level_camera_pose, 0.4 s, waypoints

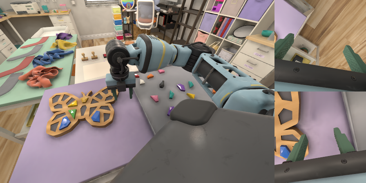R -65 360 317, 0 100 0, 99 0 15, 58. L -433 147 -107, 0 100 0, -73 0 -68, 110. Base. Head -43 46. Camera 433, 0 72 70, 100 0 0
R484590329500600500599500515058 L392537223500600500427500432110 B500500500 E500500

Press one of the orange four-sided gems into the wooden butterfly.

R518590343500600500600500506058
